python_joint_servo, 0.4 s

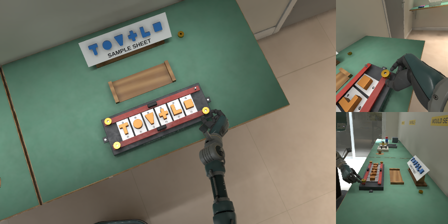R joints 9 60 -24 80 17 -25 113, 590 -479 64, 63 34 -70, 48 -88 0, 17, tips 15 24 125, 16 69 125, 6 44 74, -9 41 66, -21 39 60. Torso joints 785. Base. Camera 214 -290 1485, 27 -2 -96, -7 -100 0
arm.servo_j([0.149, 1.047, -0.417, 1.402, 0.302, -0.441, 1.969])
arm.gripper.move(0.017)
arm.move_thumb(0.015, 0.024, 0.125)
arm.move_index(0.016, 0.069, 0.125)
arm.move_middle(0.006, 0.044, 0.074)
arm.move_ring(-0.009, 0.041, 0.066)
arm.move_little(-0.021, 0.039, 0.060)
torso.move(0.785)
base.move(0.000, 0.000, 0.000)

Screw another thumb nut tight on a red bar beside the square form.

arm.servo_j([0.197, 1.022, -0.436, 1.389, 0.307, -0.469, 1.945])
arm.gripper.move(0.019)
arm.move_thumb(0.016, 0.024, 0.125)
arm.move_index(0.015, 0.070, 0.125)
arm.move_middle(0.006, 0.044, 0.073)
arm.move_ring(-0.010, 0.041, 0.065)
base.move(0.000, 0.000, 0.002)
